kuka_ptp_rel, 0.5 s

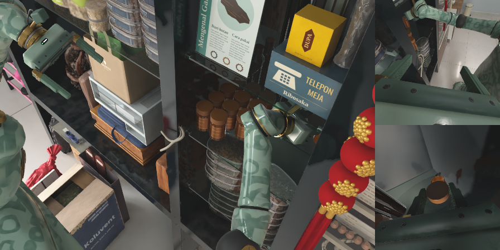R joints 85 26 -54 69 39 -86 -102, 765 -298 1193, 85 -34 -40, -37 -93 0, 50. L joints 94 56 -34 118 -89 93 140, 379 146 1341, 26 -81 -52, -96 -17 -21, 110. Torso joints 336. Camera 82 -466 1871, 49 45 -74, 68 -74 0

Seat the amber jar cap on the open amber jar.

R: PTP_REL {A1 1.83, A2 -1.87, A3 -0.90, A4 -6.64, A5 -1.28, A6 4.82, A7 -2.84}
R: GRIP(39.9)
L: PTP_REL {A1 -0.05, A2 0.01, A3 -0.02, A4 -0.07, A5 0.00, A6 0.00, A7 -0.10}
